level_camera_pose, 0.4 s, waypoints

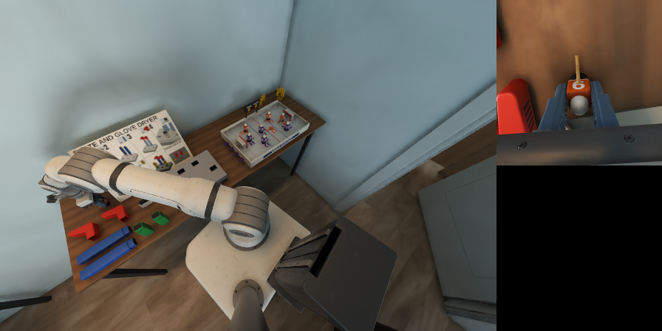R -704 771 278, 0 100 0, -54 0 84, 24. Base. Head -49 58. Camera 1584, 0 85 53, 100 0 0
R324693319500600500446500584024 B500500500 E500500

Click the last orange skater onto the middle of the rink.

R324690319500600500446500584000
